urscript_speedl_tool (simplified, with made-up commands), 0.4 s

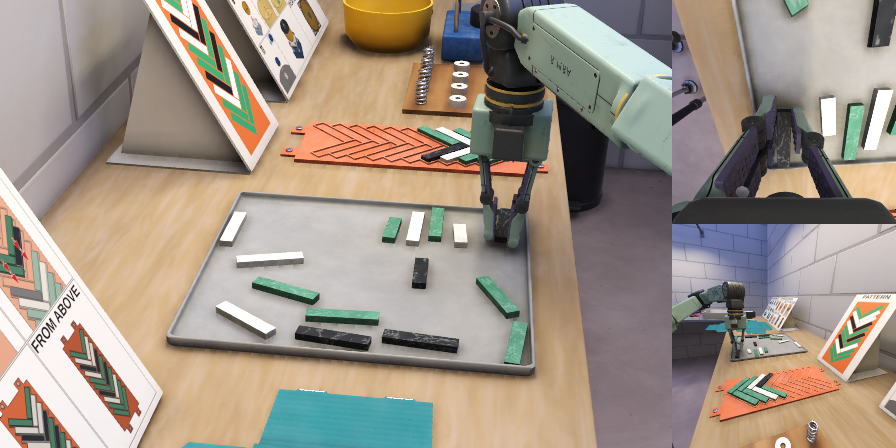R 195 555 1070, 0 100 0, -97 0 22, 14. Base. Camera 586, 0 46 89, 100 -1 0

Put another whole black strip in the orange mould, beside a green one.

speedl(in_tool([-0.098, 0.051, -0.048, 0.03, 0.02, 0.74]), a=5)
rq_move(255)
set_base([0.000, 0.000, 0.000])
